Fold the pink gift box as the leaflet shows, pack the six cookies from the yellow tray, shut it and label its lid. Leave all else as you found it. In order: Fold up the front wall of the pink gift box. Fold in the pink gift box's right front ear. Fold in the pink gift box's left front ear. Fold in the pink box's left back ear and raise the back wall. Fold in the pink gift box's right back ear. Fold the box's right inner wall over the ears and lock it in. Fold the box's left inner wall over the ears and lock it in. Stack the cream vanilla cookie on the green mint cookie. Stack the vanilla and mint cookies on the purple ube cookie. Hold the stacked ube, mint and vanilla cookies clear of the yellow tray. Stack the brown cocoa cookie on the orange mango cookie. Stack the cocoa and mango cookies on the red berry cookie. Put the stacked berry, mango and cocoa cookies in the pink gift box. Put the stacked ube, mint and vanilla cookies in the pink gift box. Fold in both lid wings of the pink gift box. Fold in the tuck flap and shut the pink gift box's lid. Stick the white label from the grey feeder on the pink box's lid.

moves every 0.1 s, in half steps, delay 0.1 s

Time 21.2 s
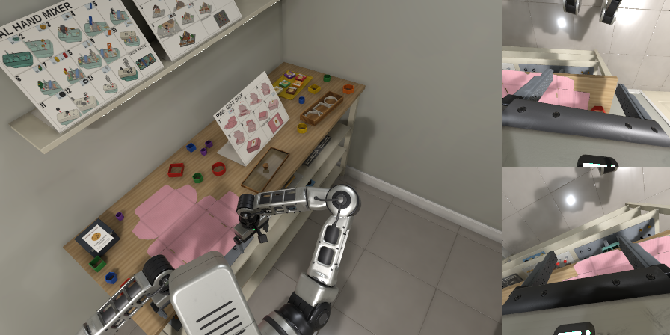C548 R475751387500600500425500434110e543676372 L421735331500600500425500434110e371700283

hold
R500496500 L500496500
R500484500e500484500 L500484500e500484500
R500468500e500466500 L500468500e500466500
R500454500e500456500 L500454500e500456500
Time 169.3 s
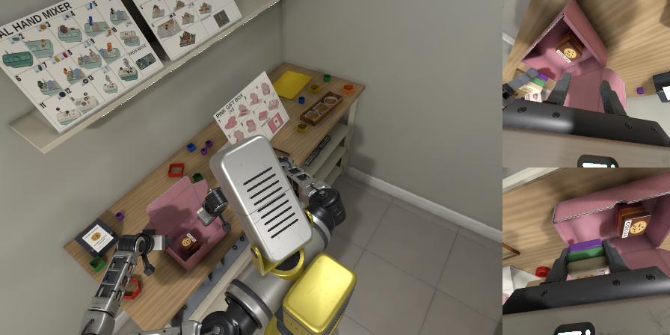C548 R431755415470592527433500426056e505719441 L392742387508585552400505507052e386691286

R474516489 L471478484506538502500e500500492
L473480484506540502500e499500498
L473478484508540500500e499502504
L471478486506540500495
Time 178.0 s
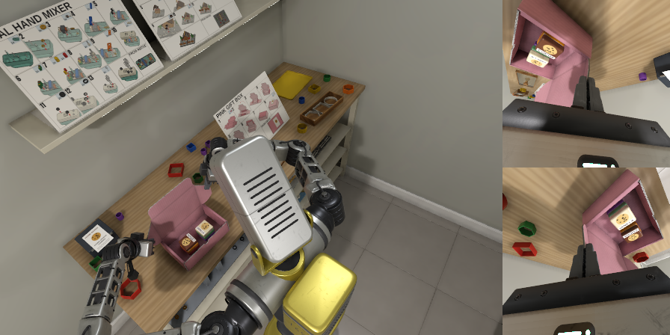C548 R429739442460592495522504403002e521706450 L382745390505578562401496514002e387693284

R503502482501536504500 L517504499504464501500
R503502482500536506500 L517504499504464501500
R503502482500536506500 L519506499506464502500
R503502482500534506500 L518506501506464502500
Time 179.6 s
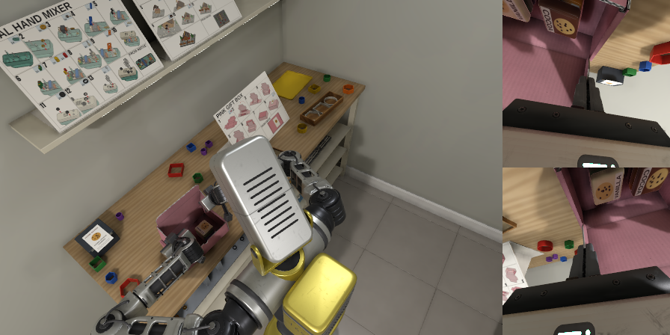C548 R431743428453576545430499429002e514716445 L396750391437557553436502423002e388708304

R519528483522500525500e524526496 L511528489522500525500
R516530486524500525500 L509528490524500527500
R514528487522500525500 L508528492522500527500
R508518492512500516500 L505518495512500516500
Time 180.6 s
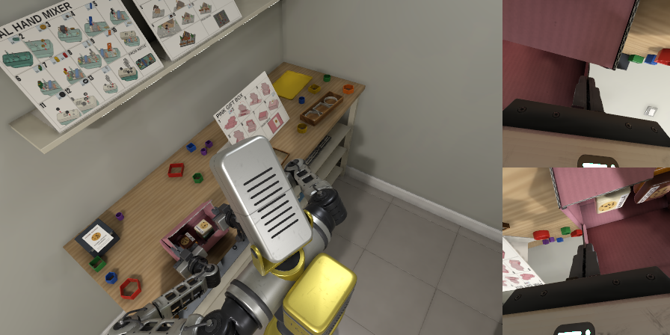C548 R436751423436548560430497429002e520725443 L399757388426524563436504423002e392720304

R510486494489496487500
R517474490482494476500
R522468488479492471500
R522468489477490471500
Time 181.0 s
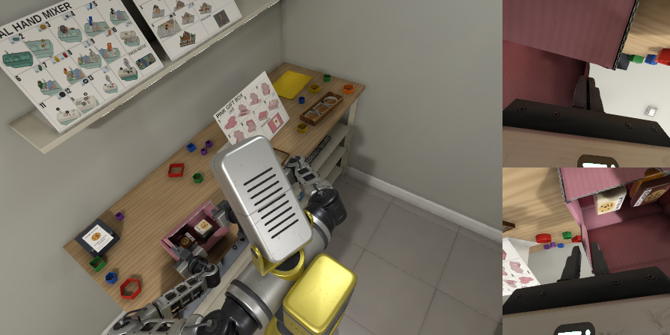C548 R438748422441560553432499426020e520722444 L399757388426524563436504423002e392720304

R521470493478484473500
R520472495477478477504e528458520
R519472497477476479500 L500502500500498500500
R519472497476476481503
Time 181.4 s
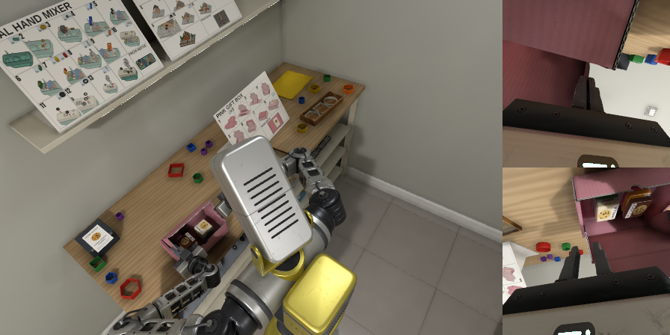C548 R443741420448578535442498418024e523715448 L399757388426524563436504423002e392720304

R518474497478476481500
R514474496481474480503
R505472495486470484500
R499472496492466485505
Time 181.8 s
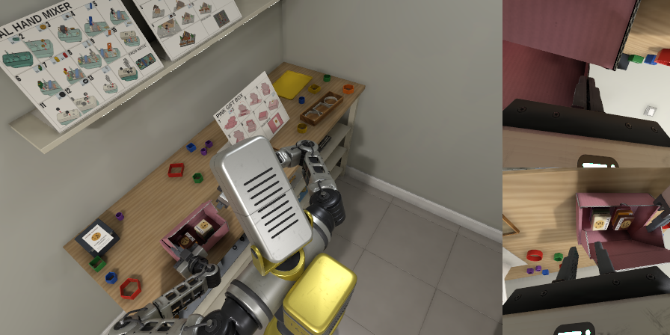C548 R446735419455588513458492409031e528708450 L399757388426524563436504423002e392721304

R497474497494464486500
R495474495494464486504
R495472495496464486500
R495472495496464486504
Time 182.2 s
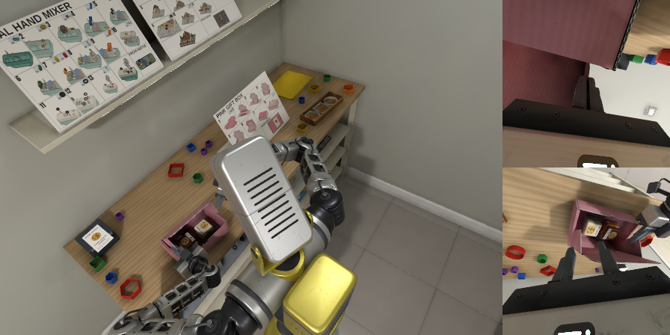C548 R446729418463593498483491402040e526704451 L399757388426524563436504423002e392721304

R495474496496466486500
R493474496495466488504
R486478492499464489500
R475482487505464489504
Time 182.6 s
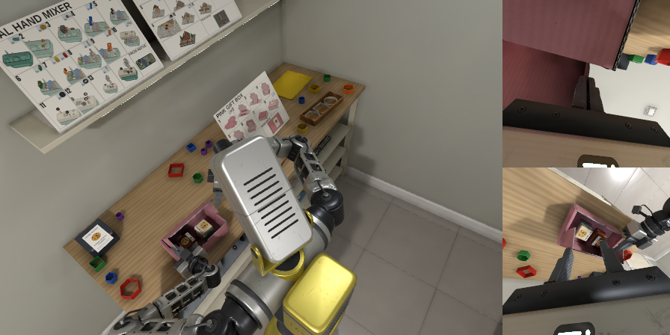C548 R444723417474596486508488401047e520701451 L399757388426524563436504423002e392721304

R458490480511466491500
R446494477516466494500
R443498474518466497500e432468475
R441498473518468497505e437454472 Le501500502
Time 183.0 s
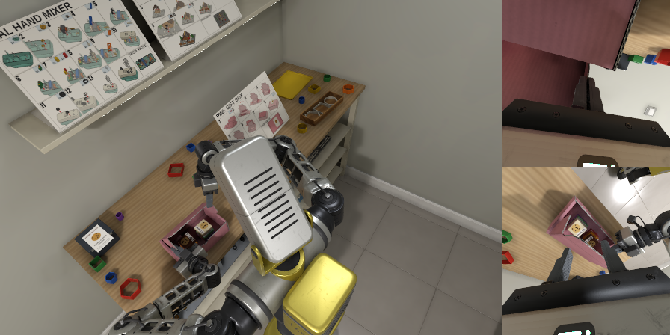C548 R435721413483598489533495406051e506697447 L399757388426524563436504423002e392721304

R441498473518468497500e435458465
R441498473519466497500e436470461 Le499496504
R443498474519466497500
R443496474518468497505
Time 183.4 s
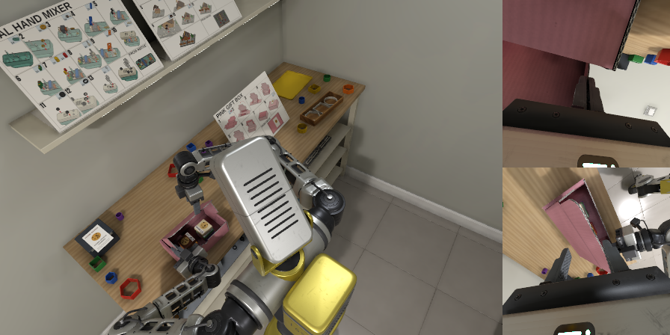C548 R423721407488599499555506417056e492689439 L399757388426524563436504423002e392721305

R443498474518468497500
R444502476518468497503
R454522485511480499500
R469546493
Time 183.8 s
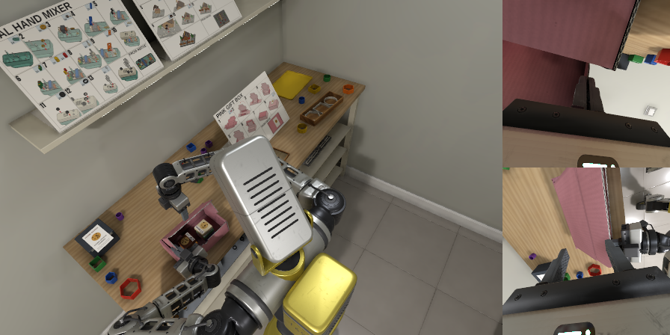C548 R411721401490599509573513433064e480685428 L399757388426524563436504423002e392720305

R491548493
R510538486
R512534480
R506540479500500500500
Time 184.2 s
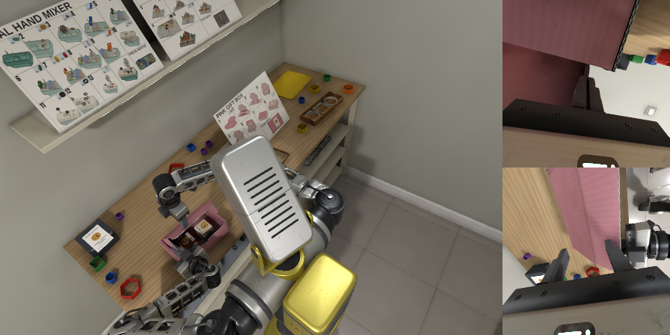C548 R410730399490599509574514434064e478689427 L399757388426523563436504423003e392720305

R506544479
R507548483
R502546492
R496542501
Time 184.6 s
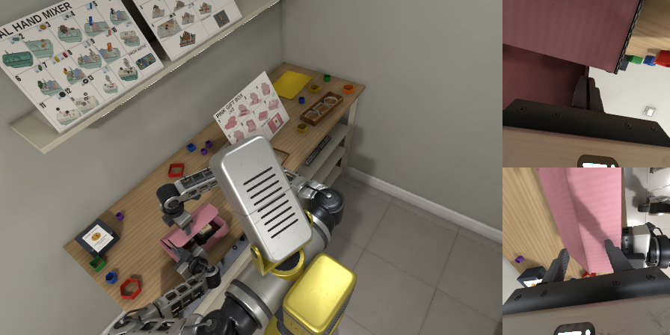C548 R411738396490599510574514434064e478693427 L399758388426524563436504423003e392720305

R489538509e497512497
R484534514
R489520511
R495510505
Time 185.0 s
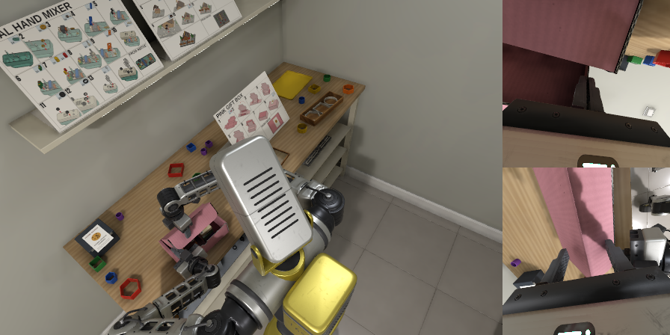C548 R408744398490599509574513434065e478696426 L399758388426524563436504423003e392720305

hold
hold
R489510509
R483514518
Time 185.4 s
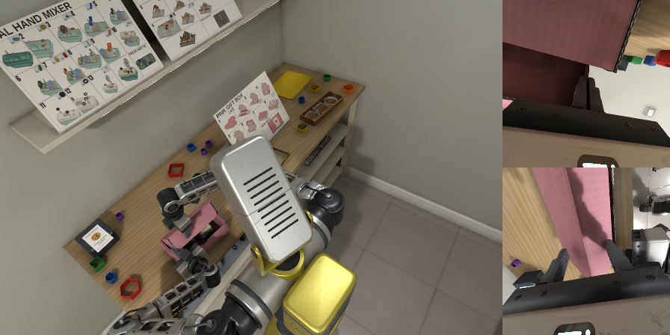C548 R408744398490599509574513434065e478696426 L399758388426525563436504423002e392720305

R486512515
R496504507
R518494497
R536486491
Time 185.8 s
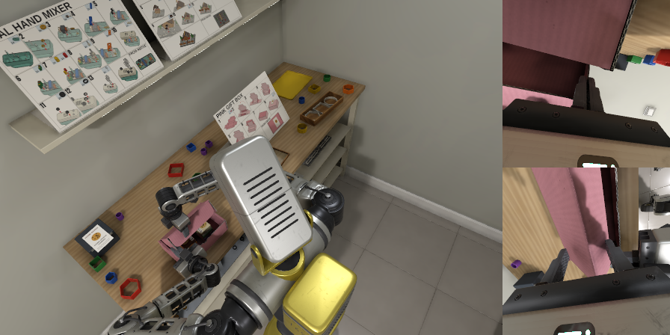C548 R407746400490599509574513434065e477697425 L399757388426525562437503423002e392720305

R543476493
R540472499 L505496495502500501520
R525482501 L531488471
L553482451501502498500e501508488
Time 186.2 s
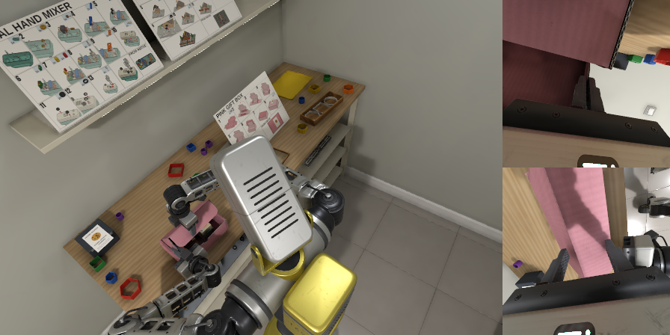C548 R415741399489599509574514434065e482696430 L400757387426524562437503423019e392720305

L532488453494510490500
R500500500 L495496467491518481505
L476500473489522474500
L476500473489524472506
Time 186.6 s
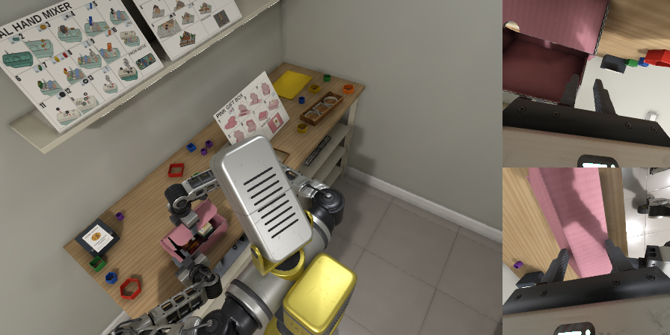C548 R415741399490599509574514434065e482696431 L405755378435534567430507429027e390717297

L476500475489524472500
L477500477489524474506
L482500484486528484500
L487500494485532494505e509454453
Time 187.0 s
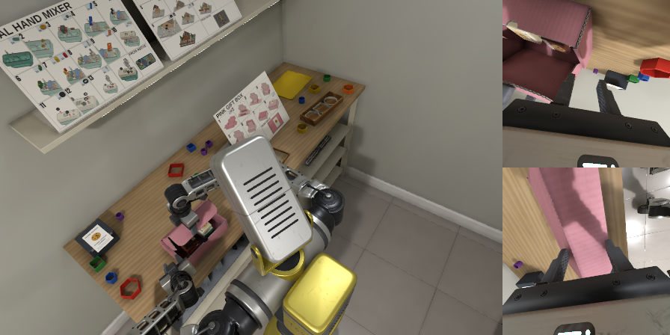C548 R415741399490599509574514434064e482695431 L400755373455551574421515441039e389704276

L487502501485532502500e506462472
L486502504484534504505e505468483
L488502505484534504500e501464490
L488502505486534504505
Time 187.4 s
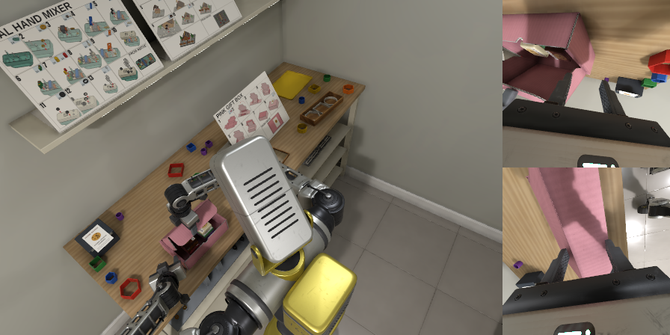C548 R415741399490599509574514434064e482696431 L397755373473559576408509461049e391696268

L490502506486534506500
L490502506484534506505e496462513
L490502506484534506500e495456519
L491502504484534504505e495446532
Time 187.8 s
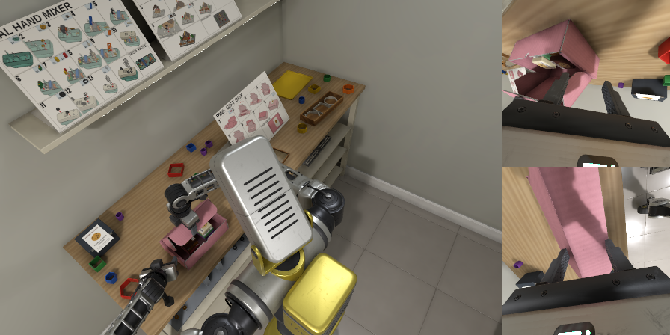C548 R415741399490599509574514434064e482696431 L395755374490567574401502485059e391687269

L491502504486530504500
L489502503488524505500e499440541
L489500503490520506505e500458535
L494502507488524505500e497488524
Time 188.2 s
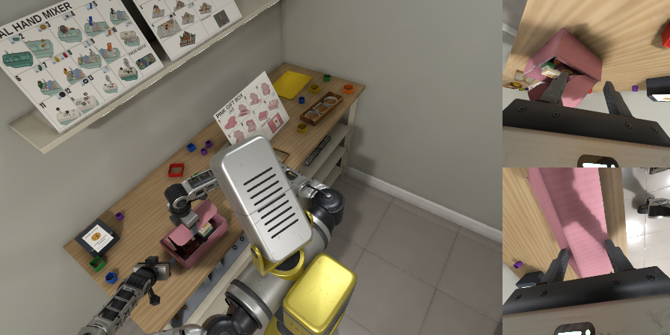C548 R415741399490599509574514434065e482696431 L392755375502573568400498505070e390675277

L499504512486530504506
L502508515484534504500
L502508515484536504505e488538520
L504506516484536506500e489538524
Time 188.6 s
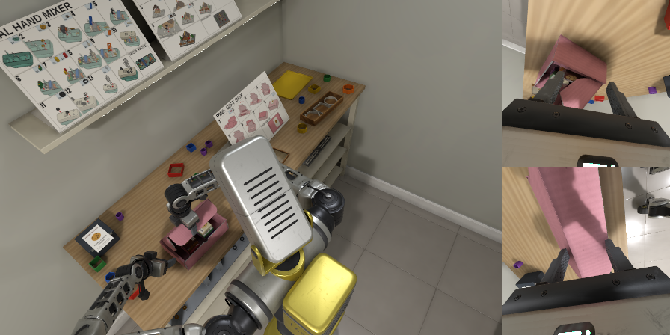C548 R415741399490599509574514434065e482696431 L392756377513580559404496527081e389677281

L502506515486534506505e491530533
L500508516486534506500
L501508517484534504506
L501508517484534506500
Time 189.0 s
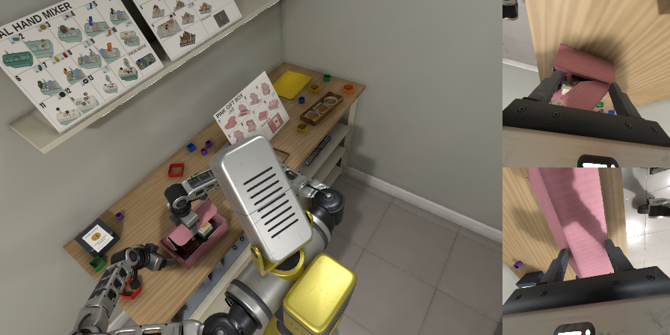C548 R415741399490599509574514434064e482695431 L392758381523587544414497551092e387683288

L501508517486532506505
L505516520491522504500
L508526523
L508534517
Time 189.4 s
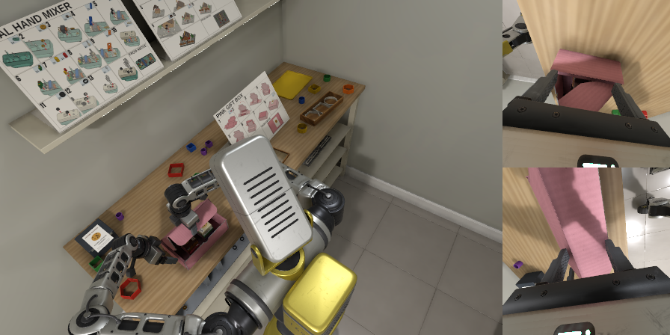C548 R415741399490599509574514434064e482695431 L393761385529591531426500567096e386685300

L506536510
L505526505e501506511
hold
hold
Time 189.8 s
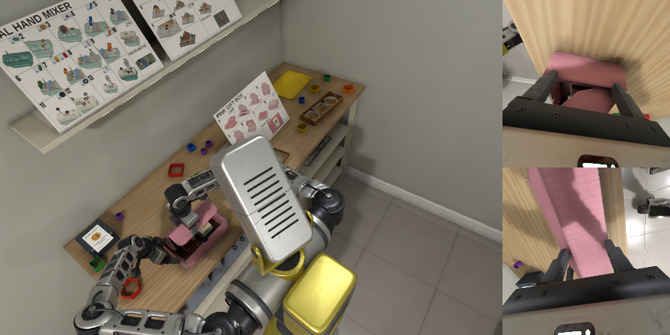C548 R415741399490599509574514434064e482695431 L394766387528590532426499567096e386687303

hold
R497516512500496500500
R495532519500494500500
R495544519
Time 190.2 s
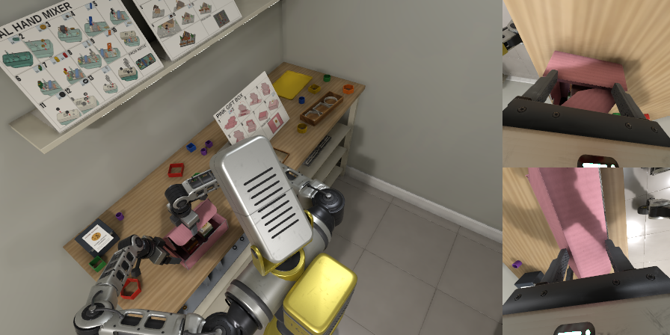C548 R415743400489599509575514435065e482696431 L394766387528590532426499567096e386687304

R494548513
R493544510
R492538508
R492534506503500503500
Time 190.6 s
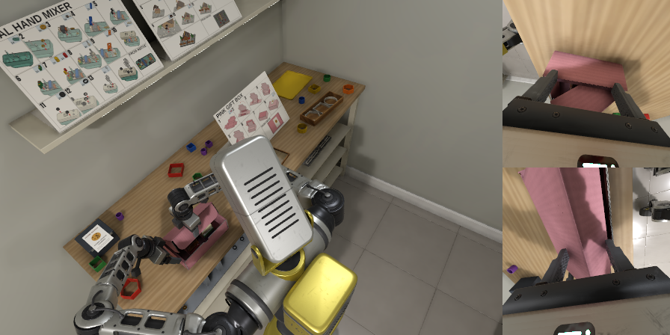C548 R414751402489599509576514436065e483700431 L394766387528590532426499567096e386687304

R497530503507500506500
R502526499511500511500e510502509
R505526495514500516500e513502512
R508524494515500519500e512508510
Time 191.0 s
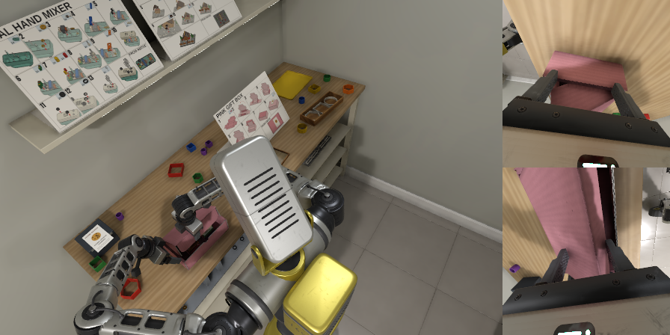C548 R414756402483597515574523437066e484702432 L394766387528590532426499567096e386687304

R508520494512500516500
R508518494503500505500
R508516494495500495500
R511510491497500495500
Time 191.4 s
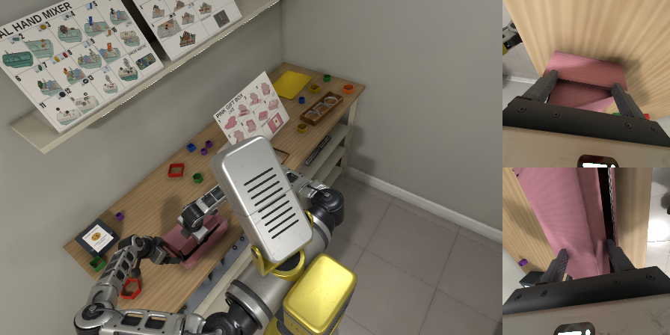C548 R415760401474594521572533439067e486704433 L394766387528590532426499567096e386687304

R517504484502500501500
R525506478503500503500
R527510476500500500506
R522520481
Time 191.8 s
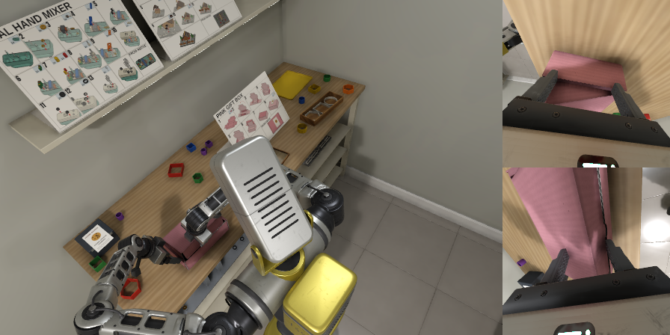C548 R419761398473593523571536439066e487705434 L394766387528590532426499567096e386687304

R511524491
R506528493
R505528495
R503528497
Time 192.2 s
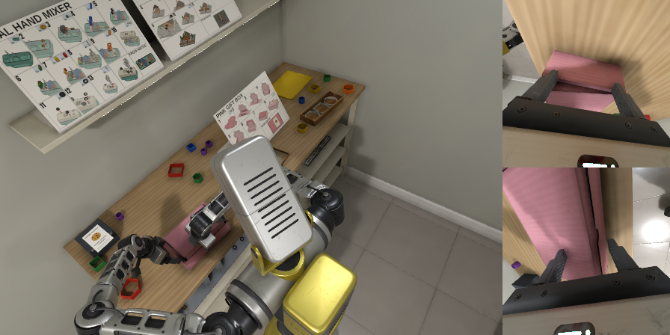C548 R421765396474594523571535439073e487707434 L394766387529590532426500567096e386688304

R502526499
R501516498
hold
hold
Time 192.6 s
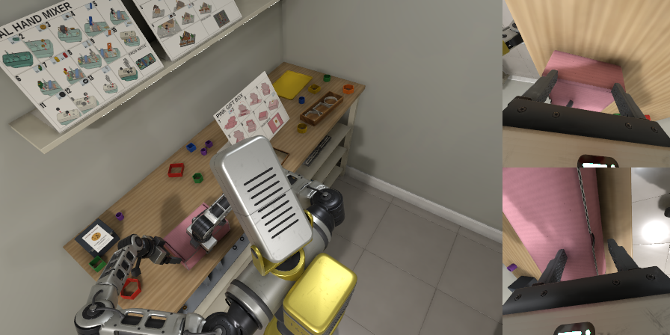C548 R421769396474594523571535439073e488709433 L394766387529590532426500567096e386688304

R500482500 L491462495501500504500
R500458500 L479422492502498507500
R500442500 L457414498505494518500e504448472
R501446502 L437442501506492529500e506452487
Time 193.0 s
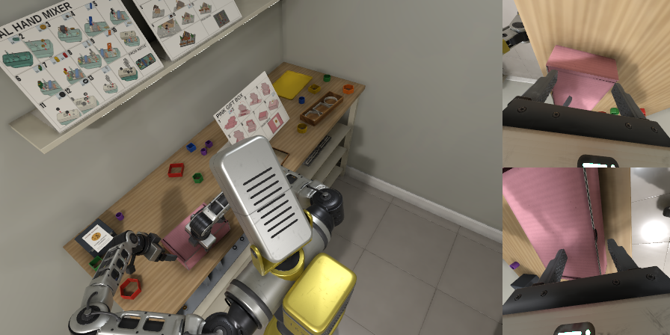C548 R421763396474594522572534439072e487708434 L391756386525591533425497566096e386684301

R498452516497500497500 L423470508507490533500
R498462531494500492493 L421488509509490534500
R499476541491502489500 L423494510509490536500
R499486548491502489488 L423494510509490536493
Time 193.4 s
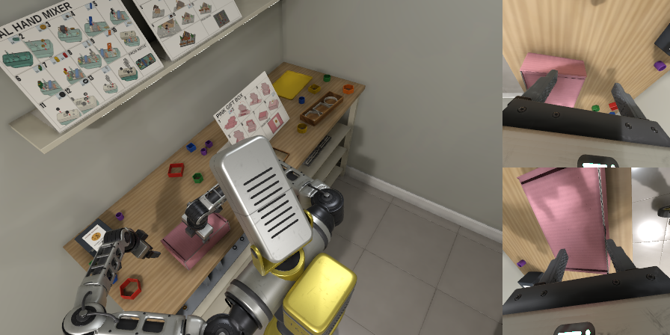C548 R421754400478596519573529438065e488702436 L375750387500592539424475560096e387677299

R500492552491502489500 L425496510509490536500e501496504
R498492551489502489490 L423498510509488536481e498512501
R498492551489502489500 L423498510509488536500e496522501
R501492550489500489491 L423498510509490536485e495526503
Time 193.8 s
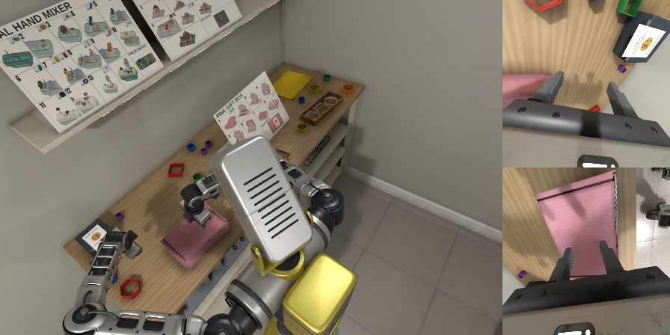C548 R421752411486598511574518435047e492701438 L359749389473586543429452552077e387676299

R501492550489500487500 L423498510509490536500
R500494552489502487491 L423500510509490536483
R499492549491502489500 L423498510511490536500
R499492548491502489500 L429500509509490534500
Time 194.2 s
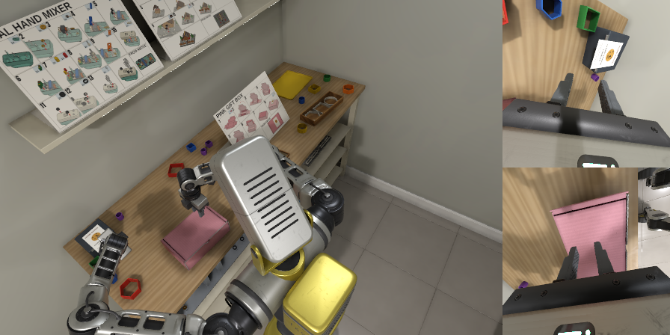C548 R421750422496600503574505433029e493700439 L342749392449573546441432543045e387681301

R500496529 L455500506507494521500
R499498510499500498500
R500500500 L499498498499498502500
R500500500500500500491 L501498498499498502481
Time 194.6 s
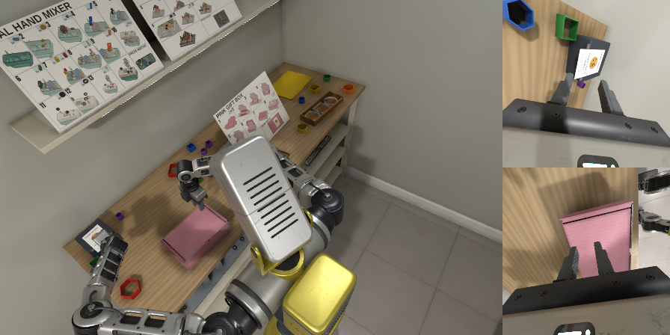C548 R421749427500600500574500433029e492699439 L334749392439564546449423538045e386685303

L499500502500500500500
R500500500 L500502500
hold
hold
hold
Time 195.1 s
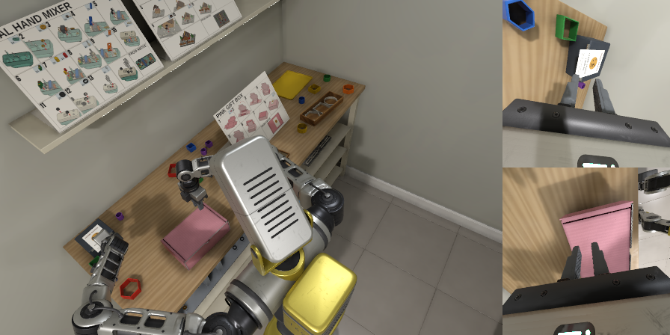C548 R421749427500600500574500433020e492699439 L334749392439564546449423538026e386685303

L495518505509500513500
L490534507518500526500
L490546507523500529500
L487542511523500529500
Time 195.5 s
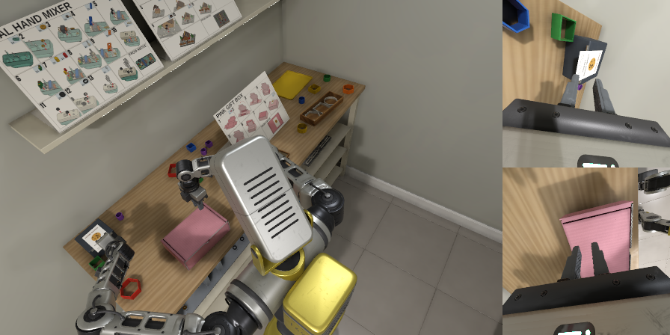C548 R421749427500600500574500433020e492699439 L333753393432553551458415532026e386691303

L481540515523502529500
L476536520520502526500
L468528524512502516500
L465514530e512524545
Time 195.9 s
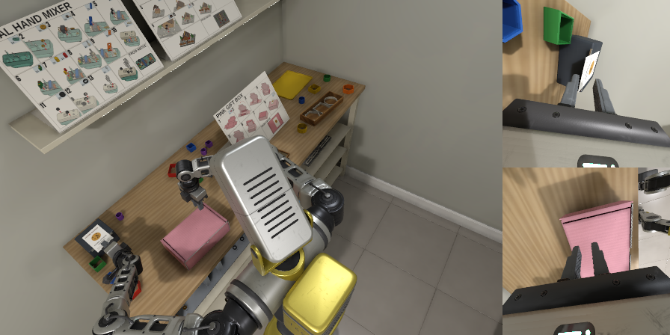C548 R421749427500600500574500433020e492699439 L328762397424531557475405519026e388707304

L475504522501500502500
hold
hold
L499498498500500500497
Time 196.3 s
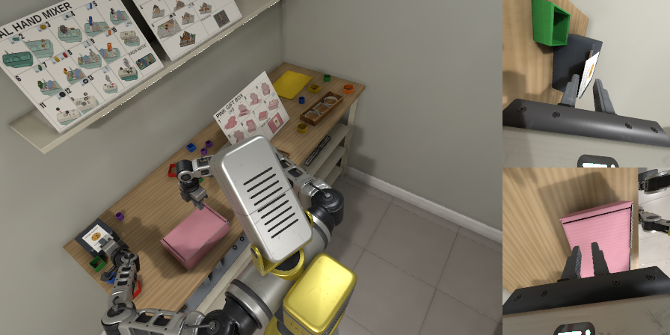C548 R421749427500600500574500433020e492699439 L324763400424529558477404517026e390711311

hold
L500500500
L501500502500500500477
hold
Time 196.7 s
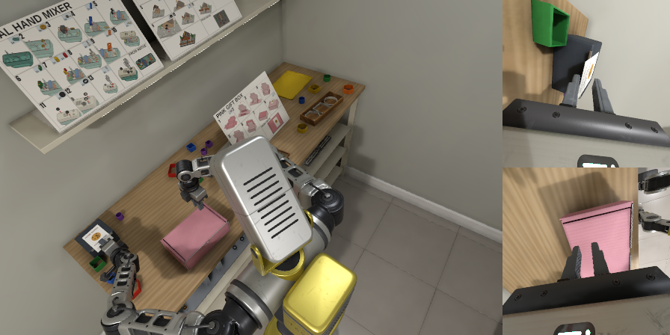C548 R421749427500600500574500433020e492699439 L324763400424529558477404517010e390711310

L500502500
hold
hold
L500502500498500499500
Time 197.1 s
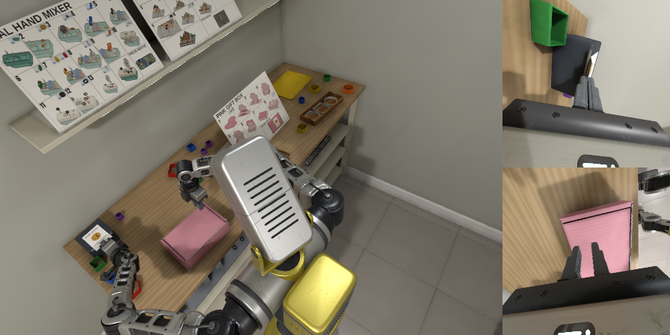C548 R421749427500600500574500433020e492699439 L324762400424528558477404517000e390711311

hold
hold
L500484500
L500460500
